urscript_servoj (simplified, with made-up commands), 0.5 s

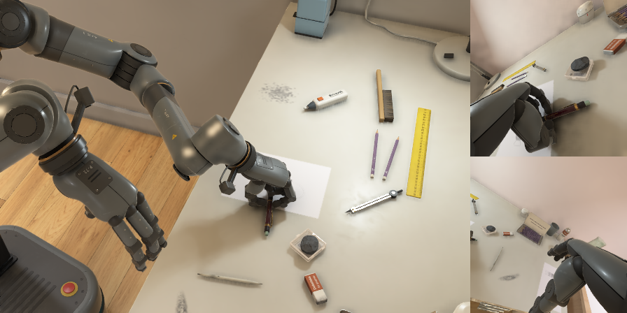R joints 90 50 -55 91 -112 91 -123, 583 -23 272, 0 0 -100, 100 0 0, 96, tips 17 -13 122, 29 106 124, 6 107 125, -18 107 121. L joints 31 47 -33 95 20 -87 75, 644 328 0, 0 0 -100, -76 -65 0, 3, tips 17 -32 108, 25 -58 109, 6 -44 75, -13 -40 67. Torso joints 497. Camera 985 -369 959, -36 59 -73, 85 53 1
right: servoj([1.5737, 0.8762, -0.9644, 1.5849, -1.9543, 1.5813, -2.1550])
right: rq_move(0)
right: set_thumb([0.017, -0.013, 0.122])
right: set_index([0.029, 0.106, 0.124])
right: set_middle([0.006, 0.107, 0.125])
right: set_ring([-0.018, 0.107, 0.121])
left: servoj([0.5444, 0.8133, -0.5808, 1.6604, 0.3469, -1.5123, 1.3144])
left: rq_move(248)
left: set_thumb([0.017, -0.032, 0.108])
left: set_index([0.025, -0.058, 0.109])
left: set_middle([0.006, -0.044, 0.075])
left: set_ring([-0.013, -0.040, 0.067])
set_torso([0.497])

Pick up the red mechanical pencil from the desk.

right: servoj([1.5739, 0.8755, -0.9646, 1.5840, -1.9544, 1.5811, -2.1554])
right: rq_move(13)
right: set_thumb([0.055, 0.017, 0.121])
right: set_index([0.031, 0.121, 0.115])
right: set_middle([0.006, 0.117, 0.122])
right: set_ring([-0.018, 0.112, 0.119])
left: rq_move(255)
left: set_thumb([0.018, -0.035, 0.107])
left: set_index([0.025, -0.052, 0.108])
left: set_middle([0.006, -0.044, 0.073])
left: set_ring([-0.013, -0.040, 0.065])
